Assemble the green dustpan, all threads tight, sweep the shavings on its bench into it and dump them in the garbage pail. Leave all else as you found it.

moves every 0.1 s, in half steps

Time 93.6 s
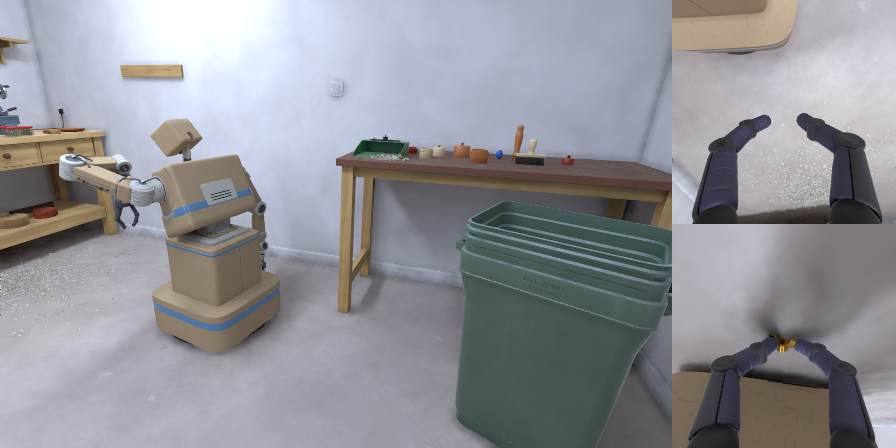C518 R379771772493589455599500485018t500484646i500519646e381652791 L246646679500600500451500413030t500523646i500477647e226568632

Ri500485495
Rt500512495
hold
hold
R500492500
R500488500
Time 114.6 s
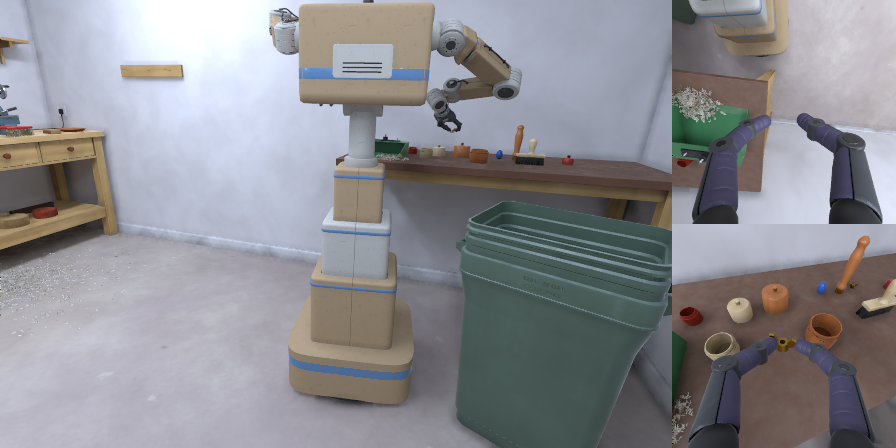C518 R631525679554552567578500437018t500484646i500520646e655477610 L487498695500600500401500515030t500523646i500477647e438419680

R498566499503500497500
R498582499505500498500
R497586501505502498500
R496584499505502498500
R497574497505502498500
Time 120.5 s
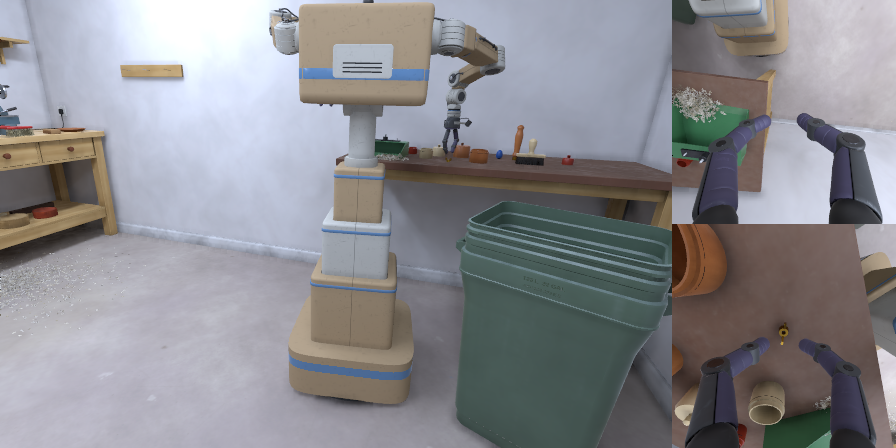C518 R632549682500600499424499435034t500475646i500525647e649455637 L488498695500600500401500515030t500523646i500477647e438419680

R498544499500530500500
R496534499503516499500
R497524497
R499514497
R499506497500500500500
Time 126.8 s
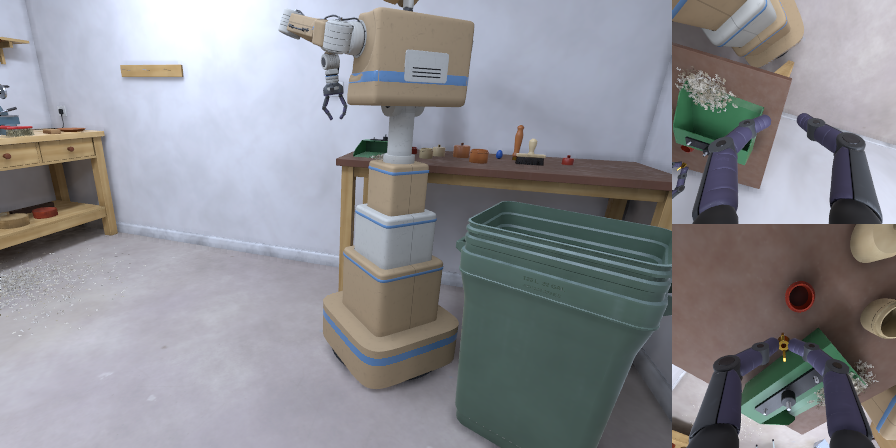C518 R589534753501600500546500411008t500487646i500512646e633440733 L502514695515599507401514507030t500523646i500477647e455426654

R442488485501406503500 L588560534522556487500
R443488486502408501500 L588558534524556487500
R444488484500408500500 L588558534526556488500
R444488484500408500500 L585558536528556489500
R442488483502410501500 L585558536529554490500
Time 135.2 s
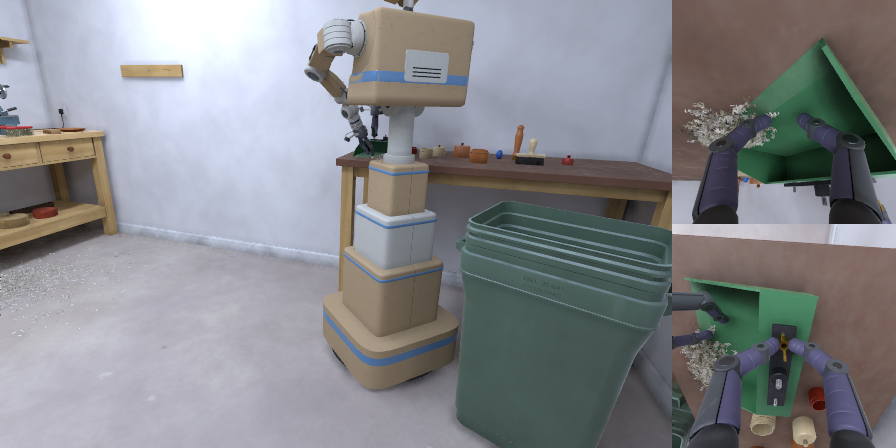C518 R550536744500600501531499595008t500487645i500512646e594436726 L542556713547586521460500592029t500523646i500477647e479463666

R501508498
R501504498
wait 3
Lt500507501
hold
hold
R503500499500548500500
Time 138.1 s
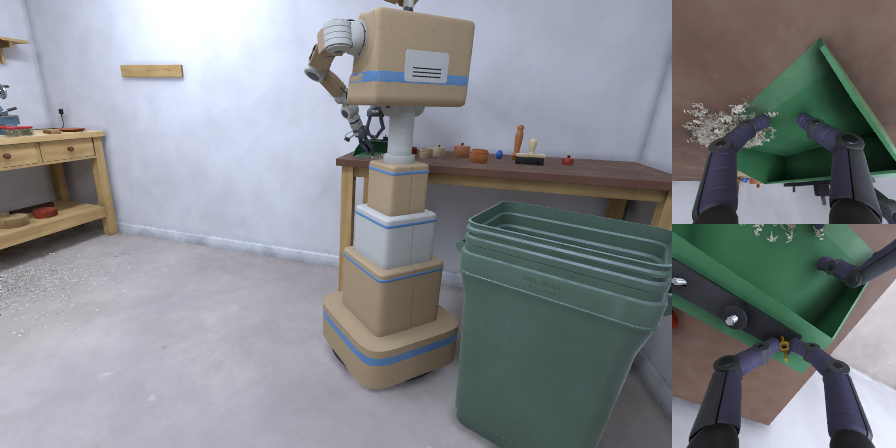C518 R550538745499600499400499497008t500488645i500512646e597447728 L542556714547586521460499592030t500523646i500476647e479463666

R501500498500618500500
R501500498500616500500e501506498 Li500502501
R503500499499618502500e501498503
R503502499500616500500
R501500498500610500500
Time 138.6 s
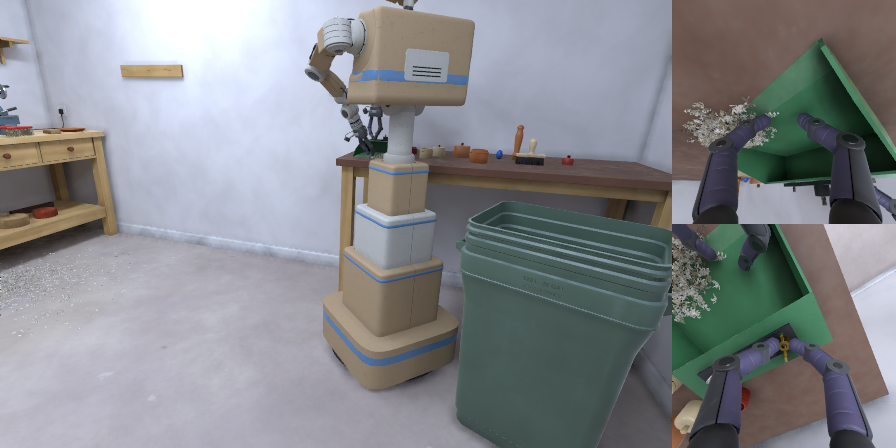C518 R550538744499600500450499587008t500488645i500512646e597448728 L542556714547586521460500592030t500524646i500477647e479462666

R501500498500568500500
R503502499500524500500 Lt500502501
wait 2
R503500499t500509496i500486495
R503498499t500504498i500493498
R503494499500494500500t500499500i500501500
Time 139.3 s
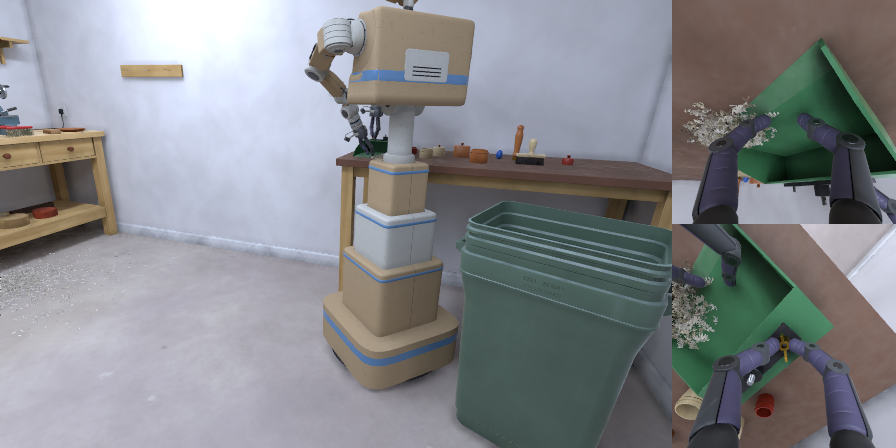C518 R550538744499600500468499595009t500487645i500513646e598449728 L542556714547586521460500592030t500524646i500477647e479462666

R503486499500476500500t500498500i500502500e497482501
R501478498500454500500t500497500i500504500e493466502
R501474498500424500500e492456497 Lt500502500
R501476496500402500500t500498500i500503500
R501486496500392500500t500498501i500502500
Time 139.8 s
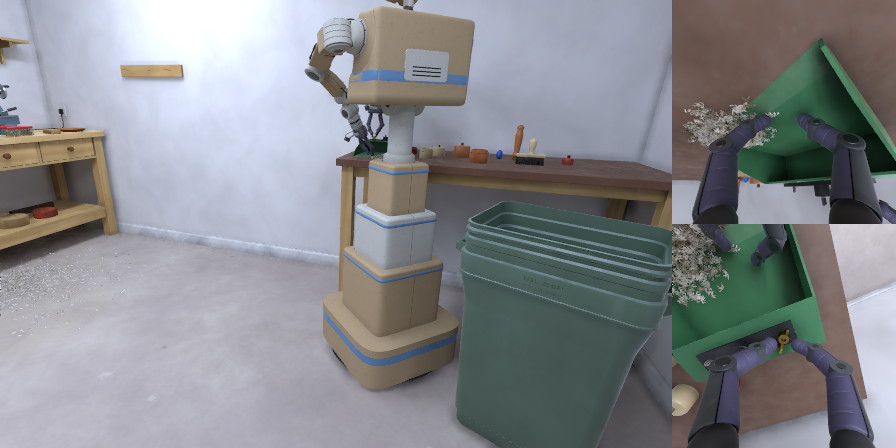C518 R550533744499600500423499564017t500484645i500517646e597441728 L542556714547586520460500592030t500524646i500477647e479462666

R501496498500392500500t500498501
R501496498500388500500i500501500 Lt500501501
R501498498501388498500t500499500
R501498498502390501500
R503498499500388500500 Lt500501501
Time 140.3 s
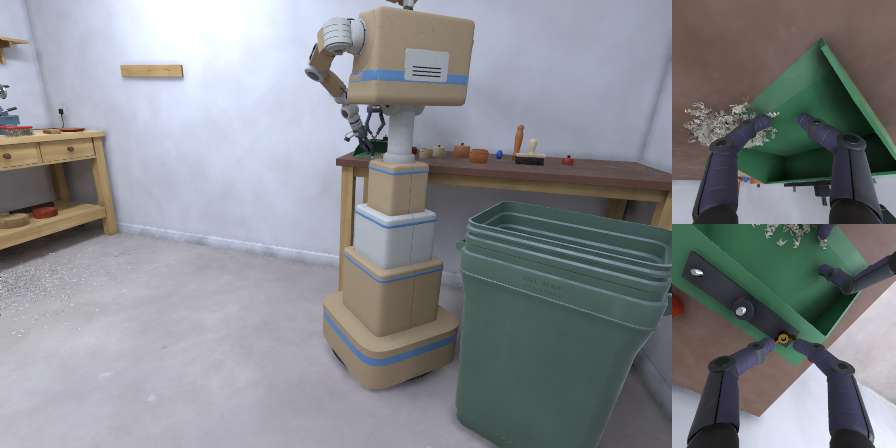C518 R550533744500600500406500465020t500481646i500518646e595436727 L542556714547586520460500592030t500524646i500477647e479462666

R503496499500390500500e493490495
R501496498500390500500e498502499
R501498498500390500500 Li500502500
R503498499500388500500e496500499
R501498498502388501500e498504499 Lt500501500
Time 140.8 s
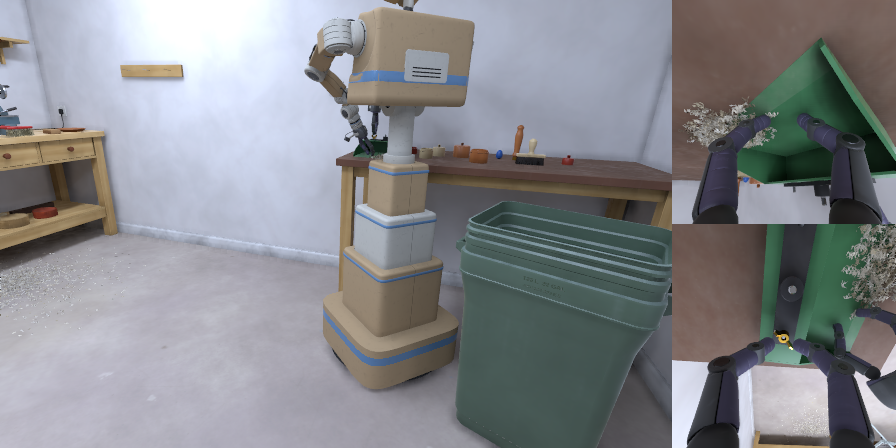C518 R550533744500600499482499402020t500481646i500518647e594434726 L542556714547586521460500592030t500523646i500476647e479463666

R501498498502390501500e498504499
R501498498500388500500e496500499
R501498498500388500500e496500499
R501498498499388502500e496504499
R501498498500394500500e498502499
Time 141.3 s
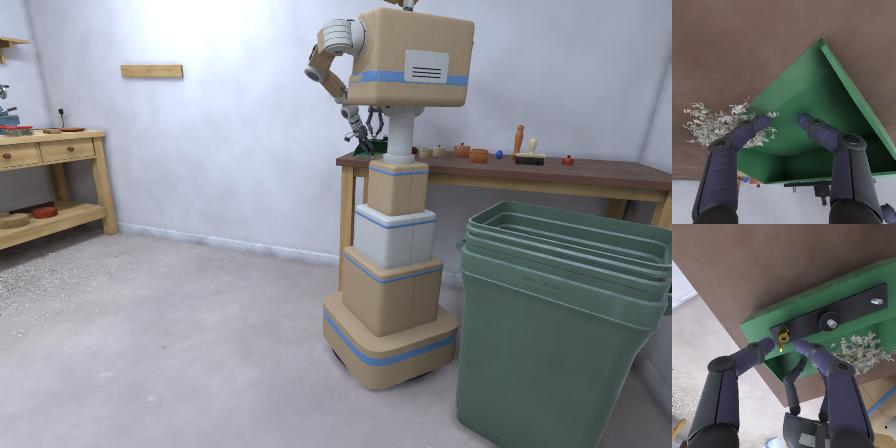C518 R550533744500600499576500435020t500481646i500518647e594434726 L542556714547586521460500592030t500524646i500477646e479463666

R503498499500434500500 Lt500500501
R503498499500476500500 Li500503501
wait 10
Li500504501
hold
hold
hold
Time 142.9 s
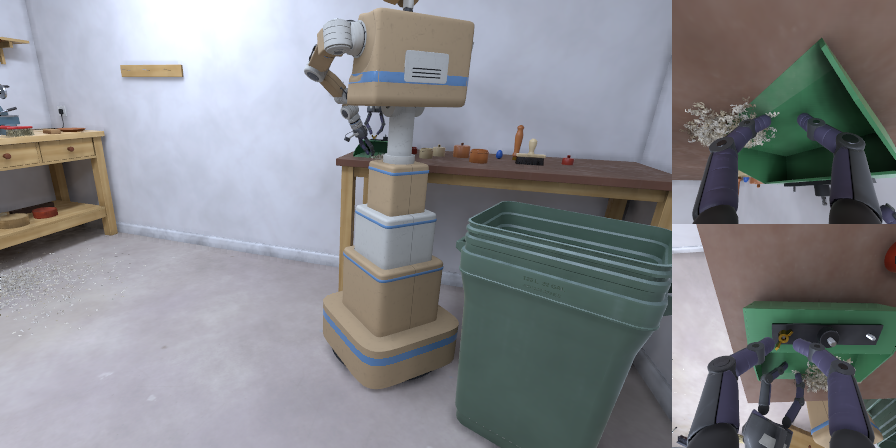C518 R550533745500600499592500460020t500481646i500518647e594434726 L542556714547586521460500592030t500524646i500477647e479463666

Li500503500
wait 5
R501510498t500505500i500495500
R501520498
R501520498t500505500i500495500
R501514498t500505500i500495500e497522501
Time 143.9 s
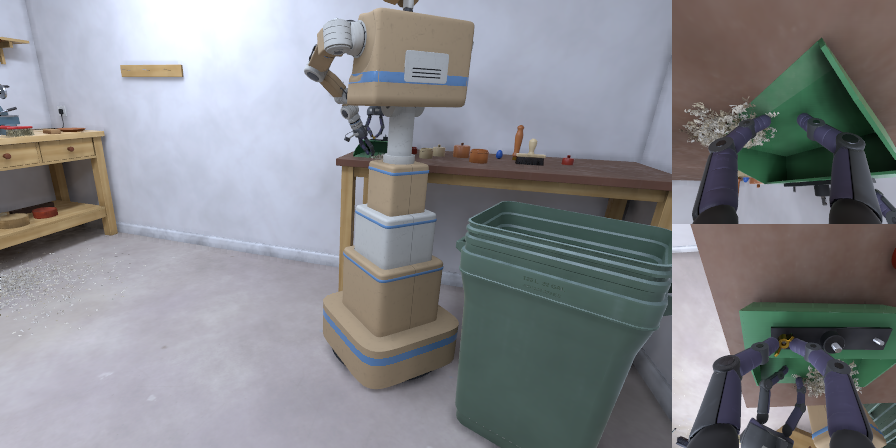C518 R550537745500600499592500460011t500486646i500514647e594437726 L542556714547586521460500592030t500524646i500477647e479463666

R501508498t500505500i500495500e500520504
R503504499500508500500t500502499i500496498e501518503
R503502497500550500500t500505497i500489495e505520504 Li500504500
R503502497500594500500t500509495i500484492
R503500499500612500500t500511495
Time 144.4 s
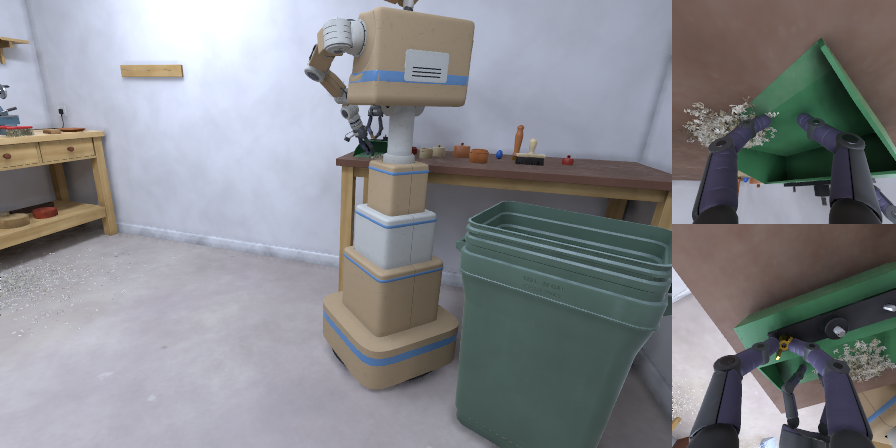C518 R550538745499600500564500423008t500487646i500512646e595442727 L542556714547586521460500592030t500524646i500477647e479463666

R503500499500616500500i500485494e501520503
R501500498500620500500
R501500498501618498500
R501500498498616499500e499512497
R501500498498620499500e497504497
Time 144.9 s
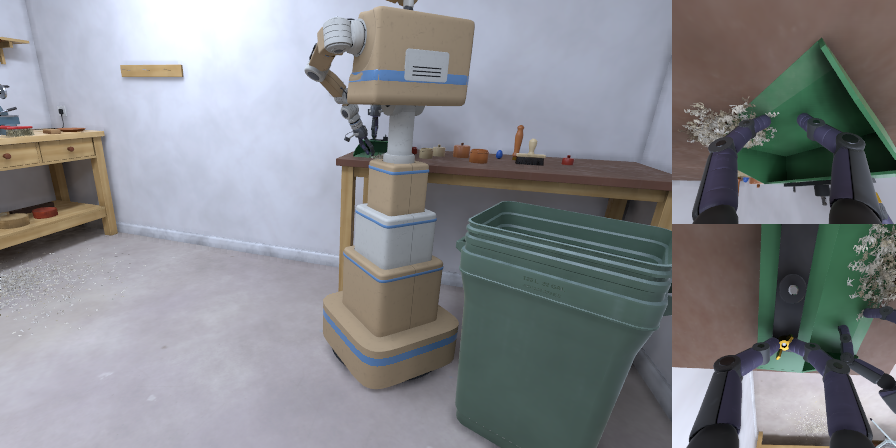C518 R550538745500600500459499409008t500488645i500513646e596446728 L542556714547586521460500592030t500524646i500477647e479462666

R503498499500620500500e497500501
R501500498500618500500e496502500
R501500496500618500500e498504499
R501500498500618500500e496504499
R501500498498618499500e492498497
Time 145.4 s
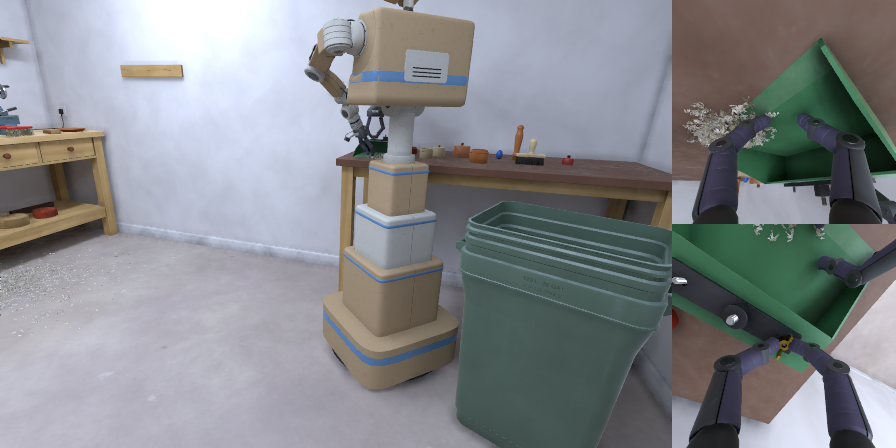C518 R550538745500600500400500496008t500488645i500512646e597447728 L542556714547586521460500592030t500524646i500477647e479463666

R501500498498618499500e492498497
R501500498500618500500 Li500504499
R501500498500618500500e498506499
R501500498500620500500
R501500498500612500500 Li500505500
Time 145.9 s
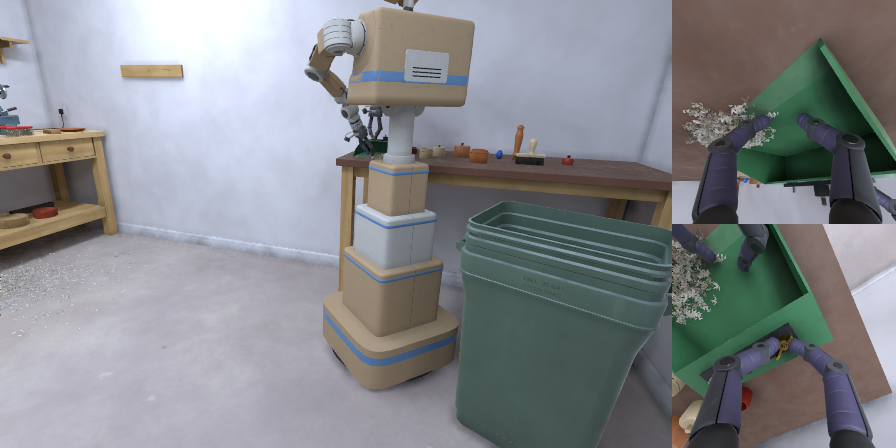C518 R550538745500600500452500588008t500487645i500512646e596447728 L542556714547586521460499592030t500523646i500477646e479463666

R503500499500566500500 Lt500501500
R503500499500524500500
R501500498
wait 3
Lt500500501
hold
Rt500507497i500490496
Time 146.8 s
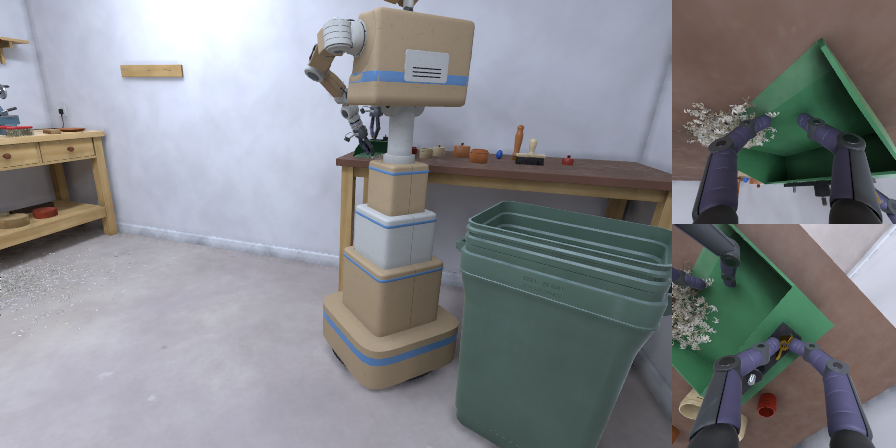C518 R550538745500600500471500596008t500487645i500512646e597449728 L542556714547586521460500592030t500524646i500477646e479463666

R501496498500496500500t500502499i500498499
R501492498500490500500t500498500i500501500
R501486498500472500500t500497500i500503500e496476499
R501478498500448500500t500496500i500503500e496462500 Le510504502
R503476499500420500500i500503500e494464498
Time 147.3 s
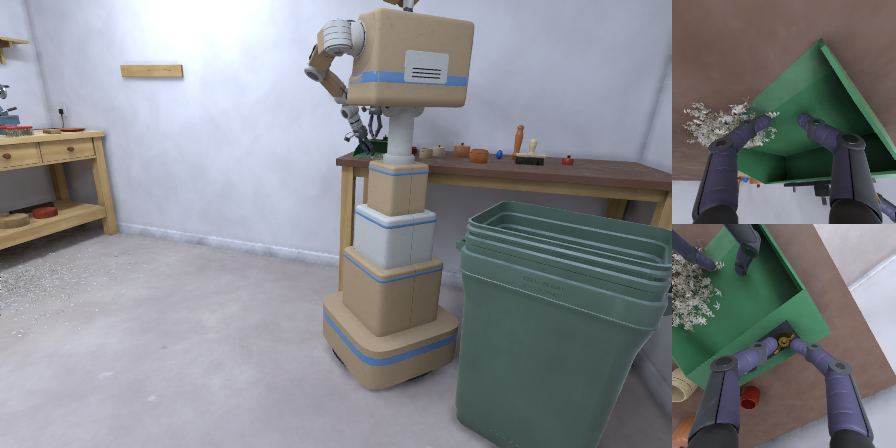C518 R550535745500600500444500583016t500483646i500516646e597445728 L542556714547586521460500592030t500524646i500477646e479462666

R501480498500398500500t500498500i500503500e492466499
R501490496500392500500t500499500e494478500
R501494496500388500500t500499500 Li500504501
R501498498499390502500
R501498496499388502500
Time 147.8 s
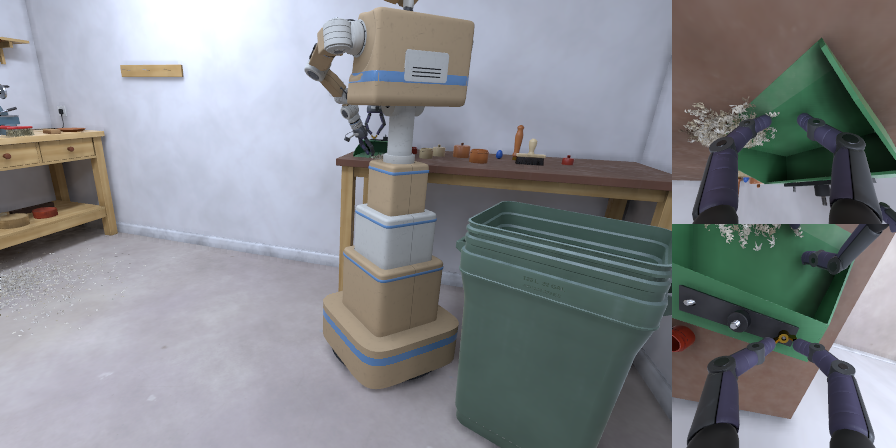C518 R550533745499600499400499495020t500482646i500518646e596438727 L542556714547586521460500592030t500524646i500477647e479462666

R503498499500388500500
R503496499502392501500 Li500503500
R501496498502390501500e491490495
R501498498500388500500e494502498
R501498498500390500500e494506498
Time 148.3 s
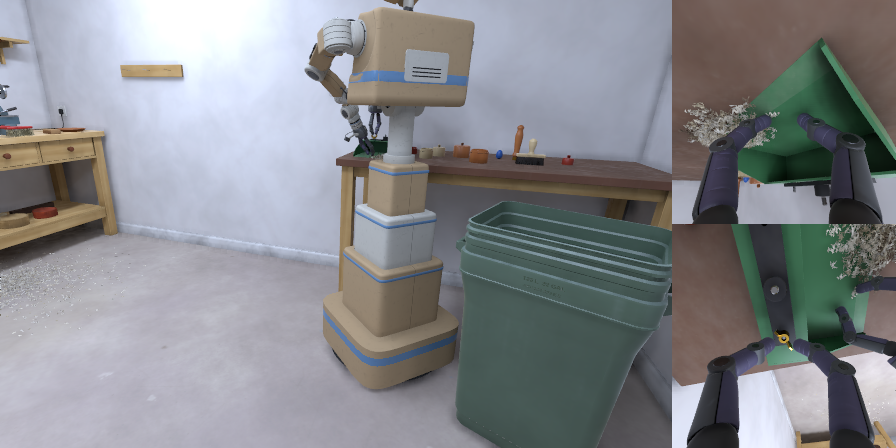C518 R550533744500600499454499411020t500481646i500518646e595435727 L542556714547586521460500592030t500524646i500477647e479462666

R503498499500390500500
R503498499502390501500e498502499 Li500503500
R501498498502390501500e498506499
R503498499500388500500e496504499
R501498498500386500500e494502498
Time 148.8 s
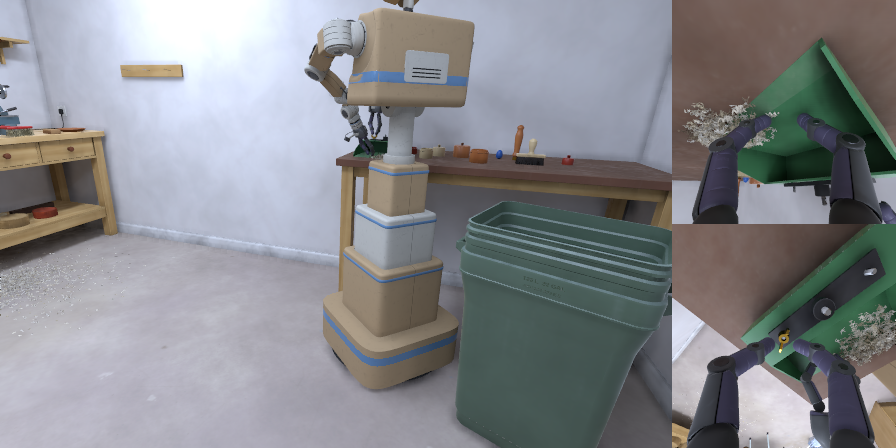C518 R550533745500600500553500415020t500481646i500518646e595435726 L542556714547586521460500592030t500524646i500477647e479462666

R501498498500390500500e496500499 Li500503500
R501498498500390500500e496502499
R503496499502390501500e498502499
R503498499502388501500e503508503
R501498498500390500500 Li500503500
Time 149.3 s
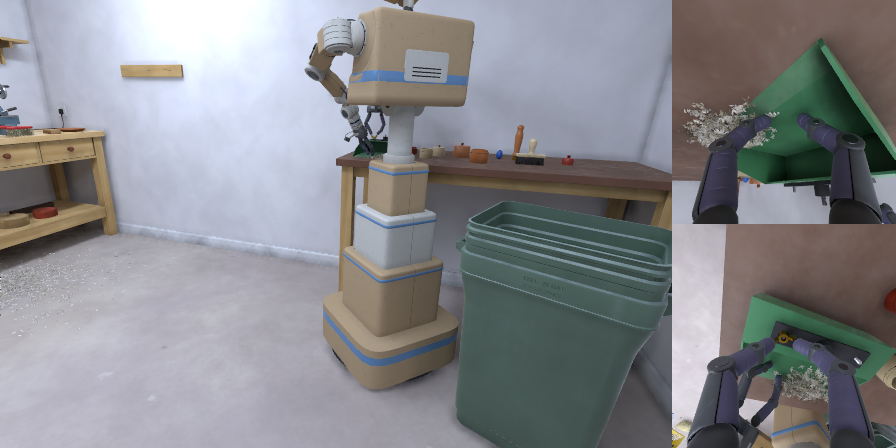C518 R550533745500600500600500503020t500481646i500518646e595435727 L542556714547586521460500592030t500523646i500477646e479462666

R501498498500388500500e496502499
R501498498499390502500e500506500
R501498498499390502500
R501496498500388500500
R503498497500406500500
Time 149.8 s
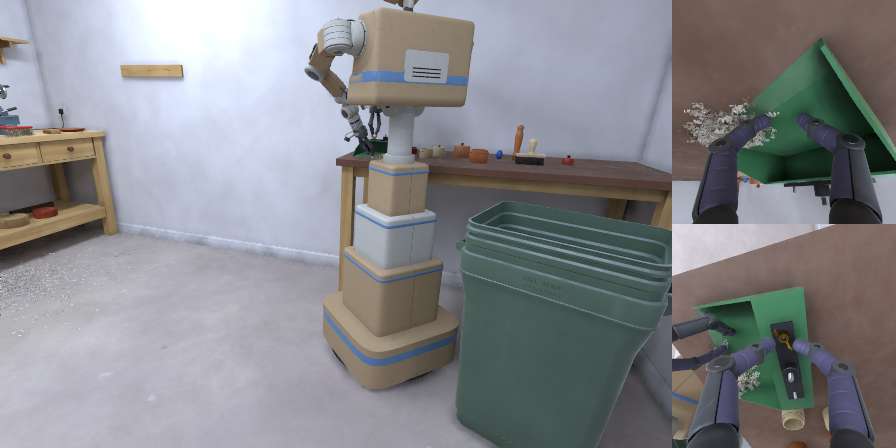C518 R550533745500600500549500587020t500481646i500518646e594433726 L542556714547586521460499592030t500523646i500477646e479462666

R501498498500444500500
hold
hold
Li500503501
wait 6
Li500502500
hold
hold
hold
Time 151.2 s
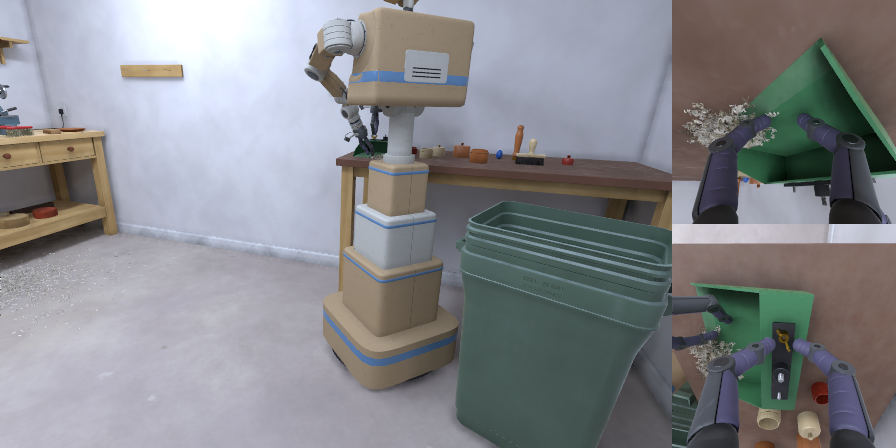C518 R550533745500600499536500593020t500481646i500518646e593432725 L542556714547586521460500592030t500523646i500477646e479462666

hold
hold
R501508496t500504500i500496500
R501518496
R503520499t500504500i500496500
R503514499t500504500i500496500
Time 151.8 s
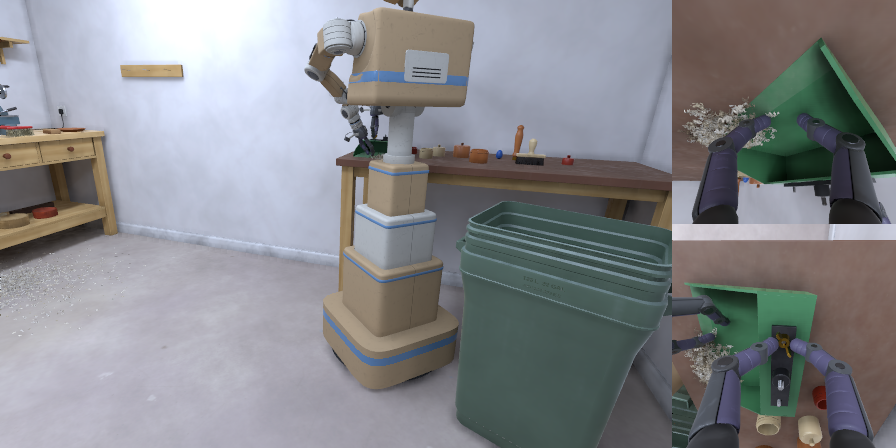C518 R550537745500600499536501593012t500486646i500514646e592434725 L542556714547586521460499592030t500523646i500477646e479462666

R501506498t500504500i500496500
R501502498502508501500t500499500i500496500 Li500502501
R503500499500546500500t500503499i500495498
R503500499500588500500t500507497i500489495
R501500498500608500500t500511495i500485493
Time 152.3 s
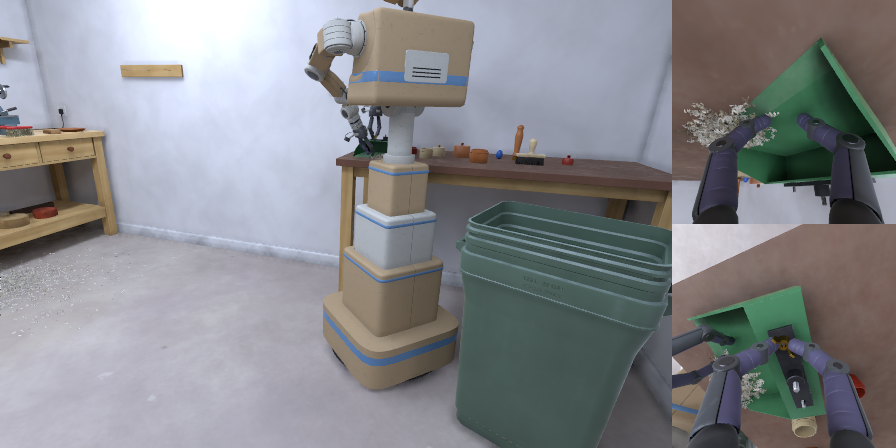C518 R550538745500600500572500569009t500486646i500512646e593437726 L542556714547586521460500592030t500523646i500477647e479462666

R501500496500612500500i500486494
R501498498500614500500t500511496i500486494
R501498498500612500500
R501500498500614500500
R503498499500612500500
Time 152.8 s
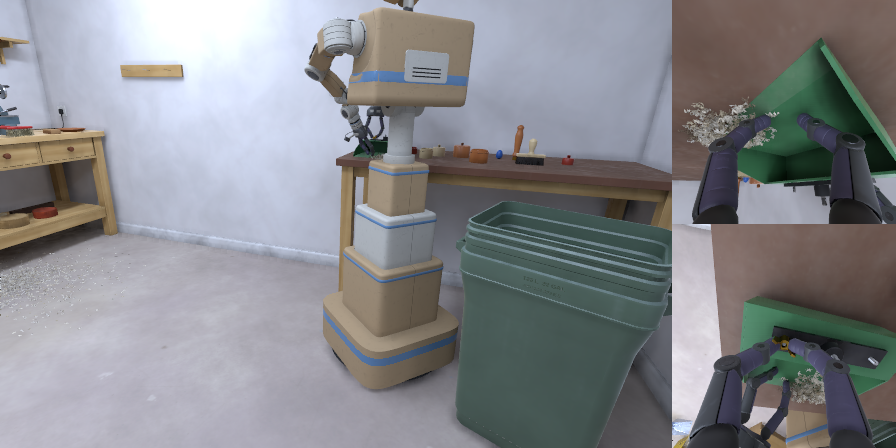C518 R550538745499600500595501470008t500487646i500512646e596443728 L542556714547586521460500592030t500523646i500477647e479462666

R503498499498614499500
R501500498498614499500e497512497
R501500498501614498500e493502495 Lt500501500
R501500496501612498500e492502497
R503498499500616500500e498504499
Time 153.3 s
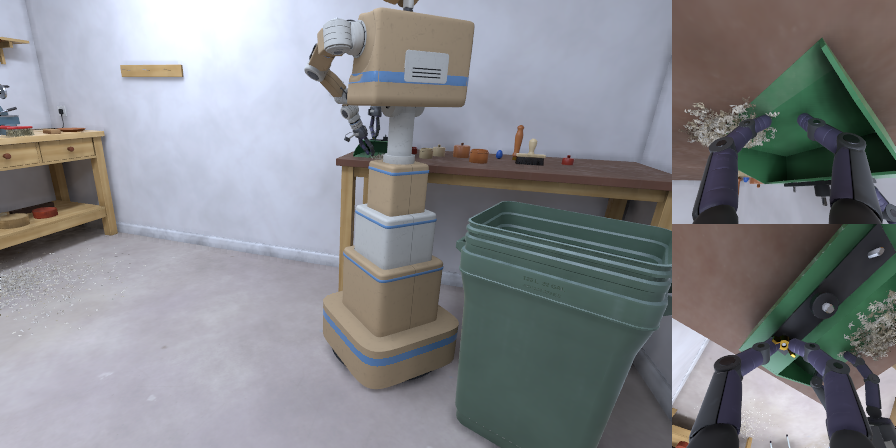C518 R550538745500600500519500402008t500487646i500512646e596446728 L542556714547586520460500592030t500524646i500477646e479462666

R503500499500616500500e499504497
R501500496500612500500e496502499
R501498496500612500500e498504499
R501500498498614499500e495504496 Lt500500501
R501500498498612499500e493500495 Li500501501
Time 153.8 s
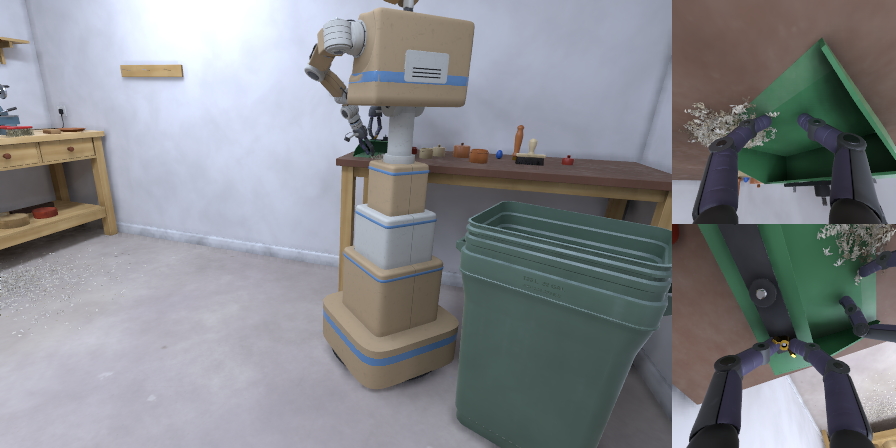C518 R550538745500600499423500437008t500488646i500513646e596446728 L542556714547586520460500592030t500524646i500477647e479462666

R501498498500612500500e496500499
R501500498500612500500e499504497
R501500498500614500500e496504499
R501500498500612500500e496500499
R501500498500612500500
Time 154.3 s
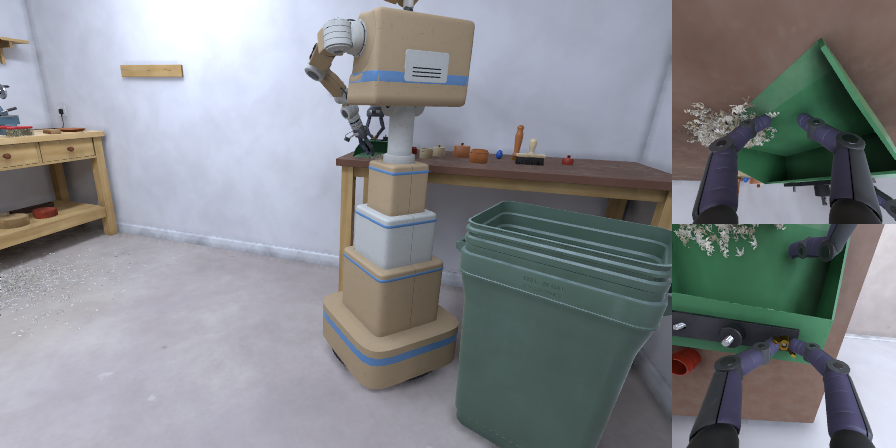C518 R550538745500600500407500536008t500487646i500512646e596446728 L542556714547586521460500592030t500523646i500477647e479462666

R501498498500614500500e498506499
R501500498500614500500
R501500498500604500500e501514498
R503498499500568500500
hold
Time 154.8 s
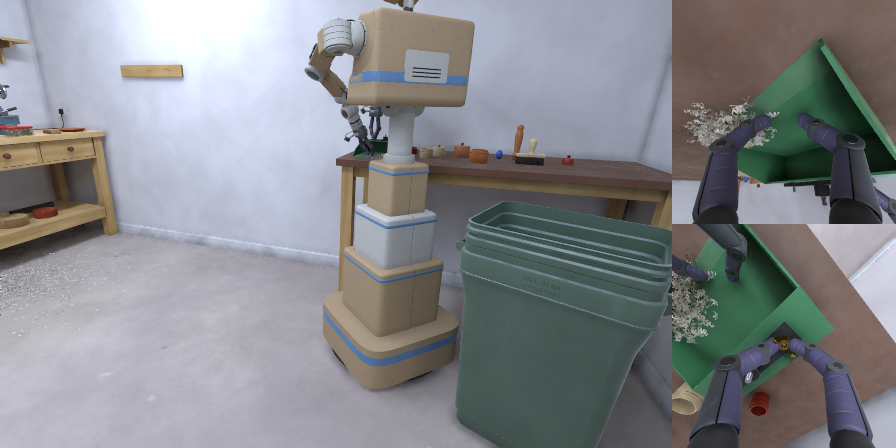C518 R550538745500600500464500593008t500487646i500512646e597449728 L542556714547586521460500592030t500523646i500477647e479462666

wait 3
Li500501500
hold
hold
Rt500505498i500493498 Lt500501500
R501496498500498500500t500499500i500501500 Li500501501
R501490498500484500500t500498500i500502500e494484498
R501482498500464500500t500496500i500504500e497470501
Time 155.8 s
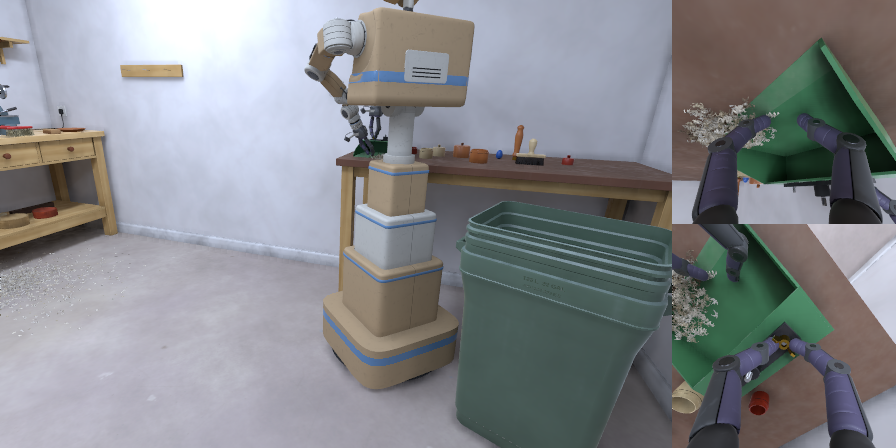C518 R550537745500600500459500591012t500486646i500514646e597447728 L542556714547586521460500592030t500523646i500477646e479462666

R501476498500436500500e498466499 Le507510498
R501478496500408500500t500497500e494470498
R501484498499392502500t500498500i500502500
R501494496500386500500
R501496498502386501500 Lt500500501
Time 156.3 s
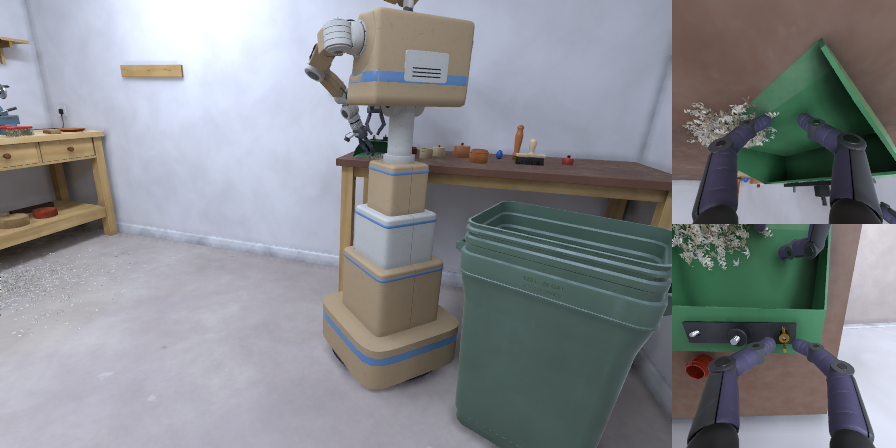C518 R550533745500600500404500529019t500482646i500518646e596439728 L542556714547586520460500592030t500524646i500477646e479462666

R501498498500384500500
R503498499500384500500
R501496498500386500500
R501498496500384500500e494492498
R501498498500386500500e496500499 Lt500501501
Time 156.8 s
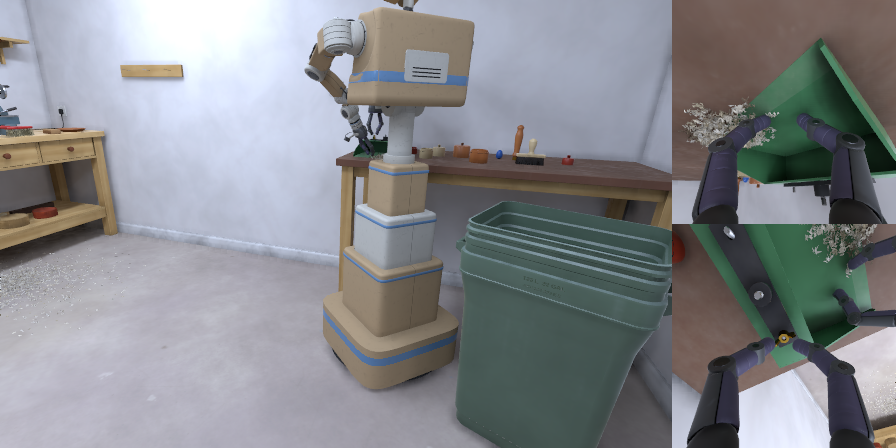C518 R550533744500600500430500428020t500481646i500518646e595435727 L542556714547586521460500592030t500523646i500477646e480462666

R503498499500388500500e498502499
R501498498500388500500e496502499
R501498498499388502500e496502499
R501498498499382502500e498504499
R503496499502384501500e498504499 Li500502501
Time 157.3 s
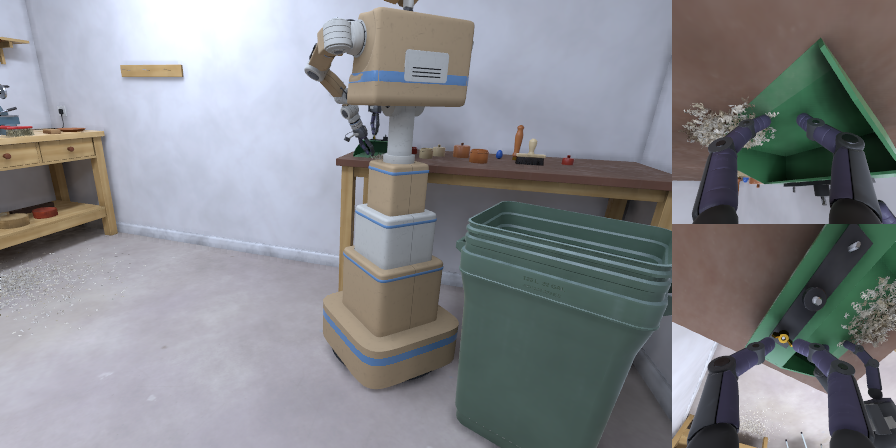C518 R550533745500600499530499405020t500481646i500518646e595435727 L542556714547586521460499592030t500523646i500477647e479462666

R501496498502388501500e496502499
R501498498500386500500e494500498
R501500498500386500500e496500499
R501498498501382503500e500504500 Lt500502500
R503498499502386501500e498502499
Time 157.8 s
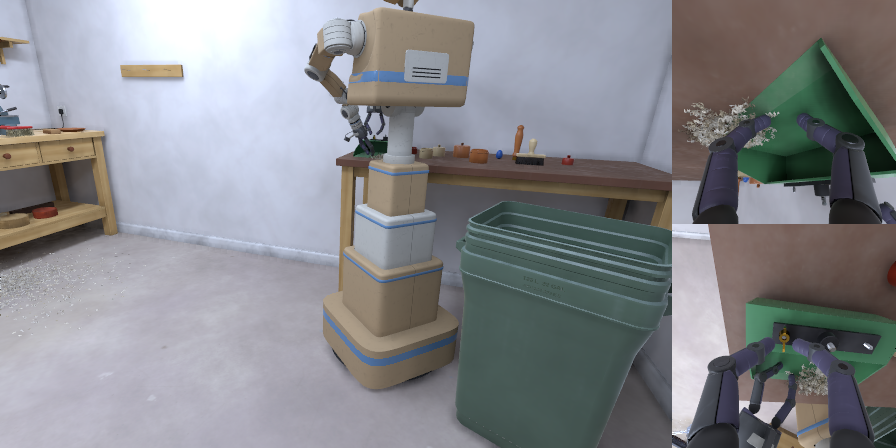C518 R550533745500600500598500482020t500481646i500518646e595435727 L542556714547586521460500592030t500523646i500477647e479462666

R503498499500416500500e496506499
R501496496500460500500
hold
Li500500501
Lt500500501
R501500498
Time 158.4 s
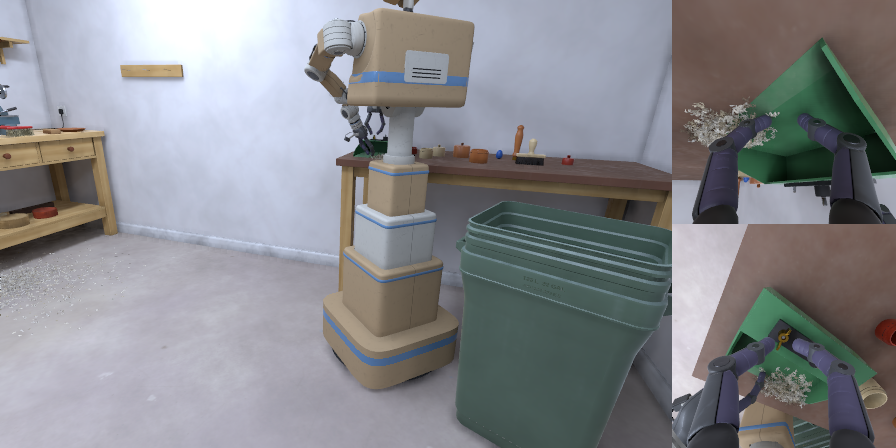C518 R550533745500600500598500520020t500481646i500518646e595435727 L542556714547586520460500592030t500524646i500477646e479462666

hold
R501498498
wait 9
R501500498t500501500 Lt500501501
R501510498t500505500i500496500
R501518498
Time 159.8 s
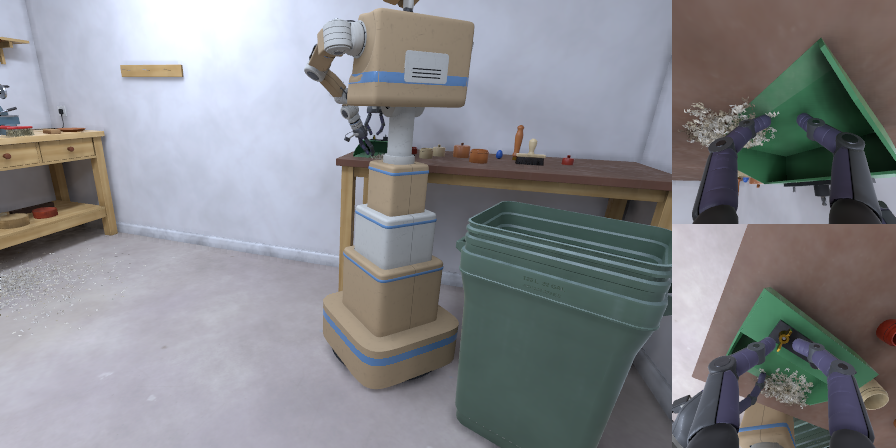C518 R550534745500600500598500520018t500483646i500517646e594436726 L542556714547586521460500592030t500523646i500477647e479462666

R500520500t500505500i500496500
R500514500t500505500i500496500 L500512496
R503508499t500505500i500496500
R503504499500508500500t500502499i500496499
R503502497500548500500t500506497i500490496
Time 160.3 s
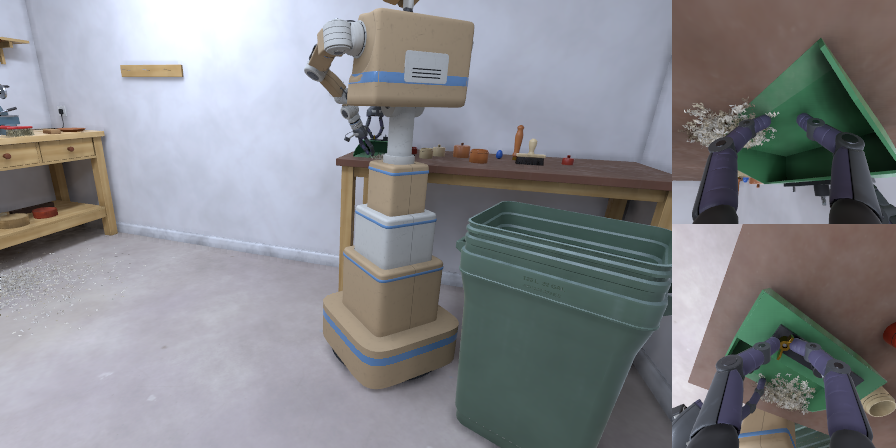C518 R550538745500600500598500517010t500488647i500514647e594438726 L542556714547586521460499592030t500523646i500477647e479462666

R503500497500588500500t500510495i500484493 Lt500502500
R503500497500606500500
R501500498500614500500t500511495i500484493
R501500498498614499500
R501500498498614499500t500510496 Lt500501501
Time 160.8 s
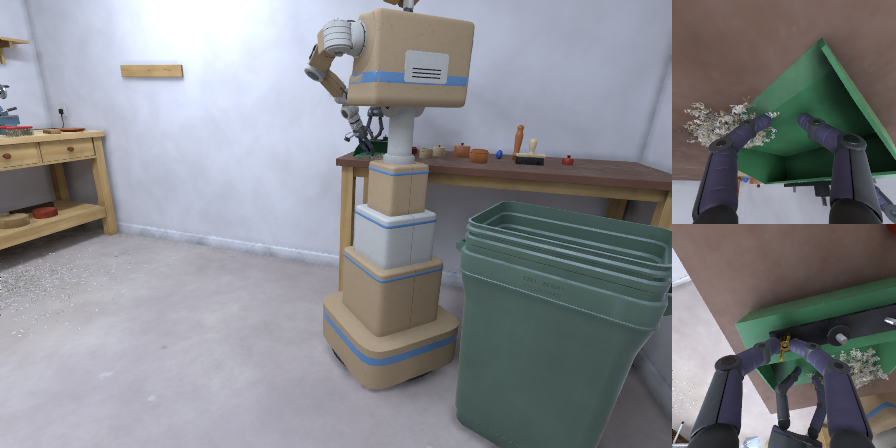C518 R550538745500600500572500430008t500488645i500513646e596444728 L542556714547586521460500592030t500524646i500477646e479462666

R501500496500612500500e499516502
R501500496500614500500 Li500500502
R501500498500614500500e496504499
R501500498500614500500e492500499
R499500497500612500500e494500498
